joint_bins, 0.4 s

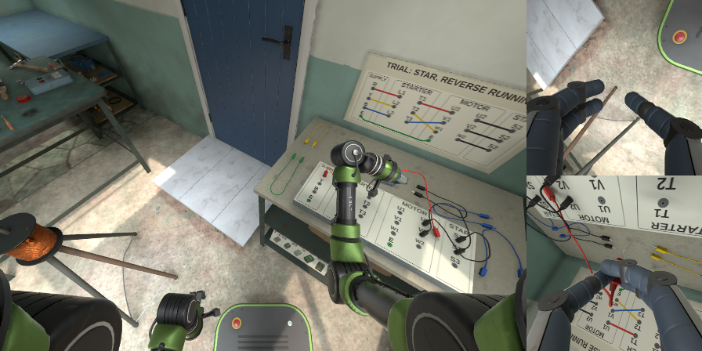R joints 2 15 110 -83 -109 -88, 519 -434 978, 21 -66 -72, 61 67 -43, 0, tips 0 -8 144, 12 -5 141, -12 12 146. L joints -4 -49 129 4 -94 14, 190 219 695, 43 7 -90, -88 -16 -44, 22, tips 0 20 145, 12 -19 146, -12 -19 146. Torso joints 553. Base. Head 0 53. Camera 106 0 1551, 60 0 -80, 0 -100 0

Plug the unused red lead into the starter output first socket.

122 114 101 140 138 194 0 128 128 128 128 128 128 128 128 128 128 128 128 128 128 128 45 128 128 128 128 128 128 128 128 128 128 128 128 128 128 128
